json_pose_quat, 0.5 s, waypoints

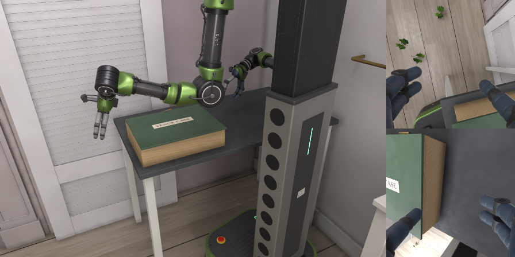R 359 -101 178, 8 48 -87, 3 -88 -48, 79, tips 0 -49 146, 12 48 147, -12 48 147. L 320 589 224, 18 26 -95, 87 -49 4, 80, tips 0 49 146, 12 -48 147, -12 -48 147. Base. Camera -675 858 715, 73 -51 -46, -59 -81 -4
{"right": {"position": [0.359, -0.101, 0.178], "rotation": [0.248, -0.968, -0.003, -0.042], "gripper": 0.079, "thumb": [0.000, -0.049, 0.146], "index": [0.012, 0.048, 0.147], "middle": [-0.012, 0.048, 0.147]}, "left": {"position": [0.320, 0.589, 0.224], "rotation": [0.065, -0.851, -0.500, -0.147], "gripper": 0.080, "thumb": [0.000, 0.049, 0.146], "index": [0.012, -0.048, 0.147], "middle": [-0.012, -0.048, 0.147]}, "base": [0.000, 0.000, 0.000]}

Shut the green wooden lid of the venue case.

{"done": true}
